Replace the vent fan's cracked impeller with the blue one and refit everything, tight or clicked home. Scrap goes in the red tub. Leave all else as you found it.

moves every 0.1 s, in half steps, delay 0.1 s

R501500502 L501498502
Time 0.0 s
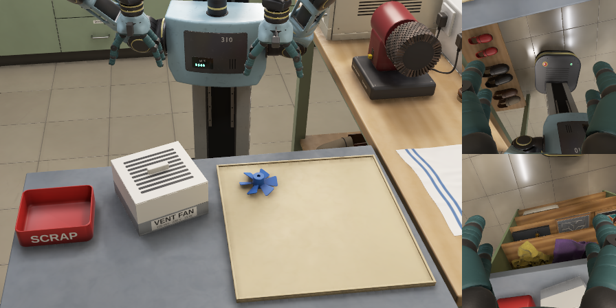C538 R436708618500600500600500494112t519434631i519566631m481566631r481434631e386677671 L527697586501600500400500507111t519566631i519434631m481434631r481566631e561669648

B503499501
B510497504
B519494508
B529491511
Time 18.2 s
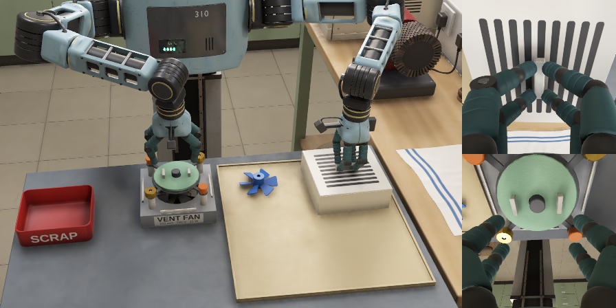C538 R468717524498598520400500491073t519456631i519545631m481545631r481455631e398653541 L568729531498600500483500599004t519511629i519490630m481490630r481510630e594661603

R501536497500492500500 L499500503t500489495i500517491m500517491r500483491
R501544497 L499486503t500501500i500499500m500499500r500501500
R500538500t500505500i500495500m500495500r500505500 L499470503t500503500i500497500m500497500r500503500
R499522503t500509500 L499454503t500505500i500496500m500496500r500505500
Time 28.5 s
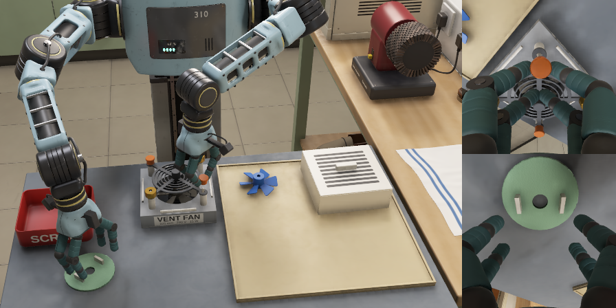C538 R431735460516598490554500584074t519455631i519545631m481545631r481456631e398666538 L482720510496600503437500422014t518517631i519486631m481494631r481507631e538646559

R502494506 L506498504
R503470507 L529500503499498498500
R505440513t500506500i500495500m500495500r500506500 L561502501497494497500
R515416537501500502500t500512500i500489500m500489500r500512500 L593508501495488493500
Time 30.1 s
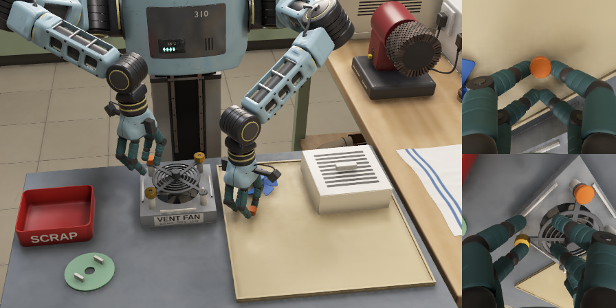C538 R452718518507599493561501579026t519479631i519522631m481521631r481479631e381641552 L508744509506600495452499412014t519517631i519486631m481495631r481507631e553654560

R525510568 Li499505498
R514508540 Li499505498m500506497r500494497
Lt500497499i499506498r500493497
Li499506498
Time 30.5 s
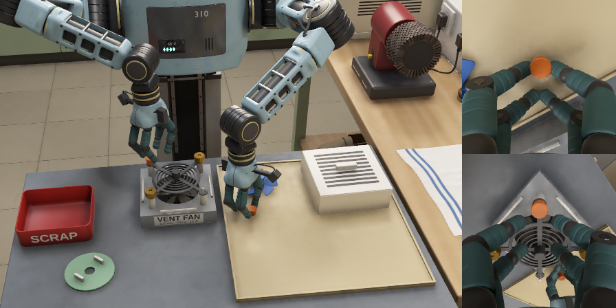C538 R456719529506600494562500579026t519479631i519521631m481522631r481479631e384638552 L508744509505600495452498412014t519517631i519487630m481495630r481507631e553654560

L499502503i499505499
hold
R501502502 Li499504498m500505498r500495498
R500520500 Lt500499499i500502499m500502499r500498499
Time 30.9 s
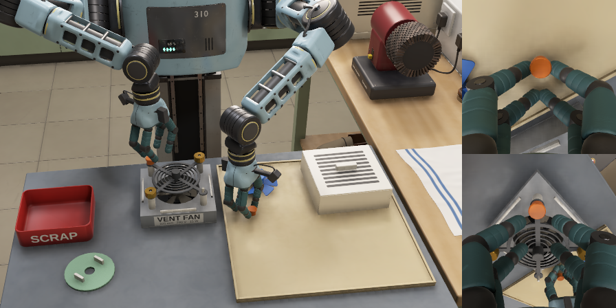C538 R457719529507600495562500579026t519479631i519521631m481522631r481478631e384638552 L508744509505600495452498412014t519517631i519487631m481495630r481507631e553654560

R500536500 Lt500501500i500499500m500499500r500501500
R498544501 Lt500504500i500497500m500496500r500503500
R498538501t500505500i500494500m500494500r500506500 L501500502t500505500i500495500m500494500r500506500
R499524503 L499486503t500508501i500491500m500481501r500518501
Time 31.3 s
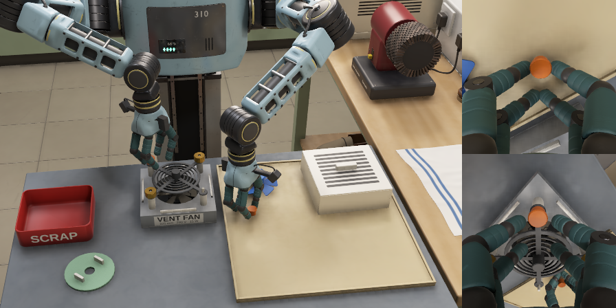C538 R457725529507600495562500579026t519479631i519521631m481522631r481479631e385640551 L508744509505600495452498412018t519519631i519485631m481494630r481508630e553654560

Rt500505500i500494500m500494500r500506500 L499468503t500503500i500494500m500479501r500520501
Rt500505500i500494500m500494500r500506500 L499452503i500496500m500485500r500513500
Rt500501500i500494500m500494500r500506500 L501446502m500496500r500503500
Rt500499500i500499500m500494500r500506500 L501436504
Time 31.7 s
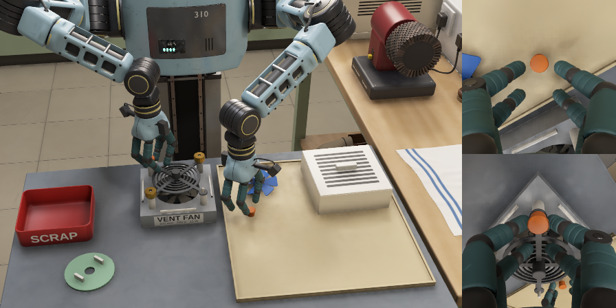C538 R456727529507600495562500579015t519484631i519515632m481514631r481486631e385641550 L508739509506600495452498412029t519523631i519478631m481475631r481525631e554652561

Ri500500499m500494500r500506500 L504424505500502500500r500498500
Rm500494500r500506500 L520408518502508499500
Rt500501500i500497499r500504500 L542404535503516501500
Rt500508497i500486495m500490495r500510495 L573422557505526502500
